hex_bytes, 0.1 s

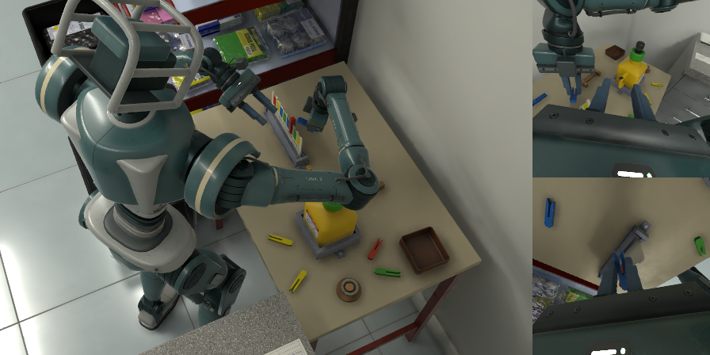R 151 1449 1054, -16 98 15, -29 10 -95, 15. L 21 1321 992, 75 38 -54, -60 5 -80, 36. Base. Camera 1596, 1 86 52, 100 -1 0

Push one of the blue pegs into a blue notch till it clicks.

7A68C075F82D76188FFFF800800800800800800ACD800800800
